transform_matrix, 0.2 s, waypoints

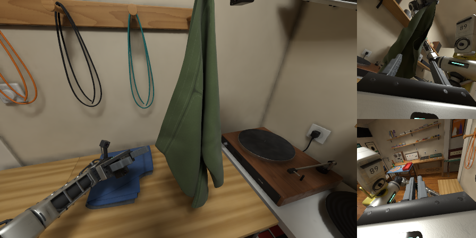R 412 -138 1451, -24 96 -11, 97 24 0, 8. L 463 26 1042, -34 -77 54, -78 55 29, 73. Base. Head -14 29. Camera 129 -22 1340, 85 -22 -48, -25 -97 0
right matrix: -0.023 0.970 -0.243 0.412 0.104 0.244 0.964 -0.138 0.994 -0.004 -0.107 1.451; gripper: 0.008
left matrix: 0.522 -0.781 -0.344 0.463 0.325 0.554 -0.766 0.026 0.789 0.288 0.543 1.042; gripper: 0.073
base: 0.000 0.000 0.000
head: -0.249 0.499

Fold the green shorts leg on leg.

right matrix: -0.023 0.970 -0.243 0.412 0.103 0.244 0.964 -0.138 0.994 -0.003 -0.106 1.452; gripper: 0.005
left matrix: 0.522 -0.781 -0.343 0.452 0.325 0.554 -0.766 0.005 0.789 0.288 0.543 1.055; gripper: 0.071
